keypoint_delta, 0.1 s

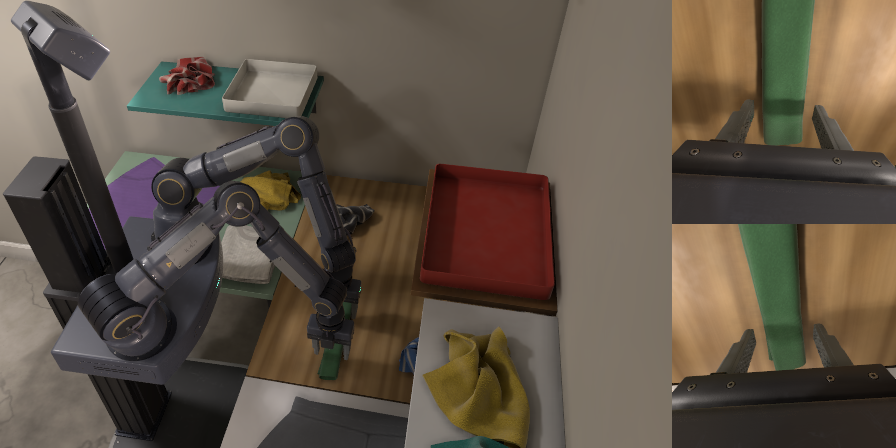R -39 1369 927, 0 100 0, 97 0 -22, 68. L -18 1368 1057, 0 100 0, -98 0 22, 68. Base. Camera 2154, -1 70 72, 100 2 0

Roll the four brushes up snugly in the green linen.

R500511500 L500511500 B500500500
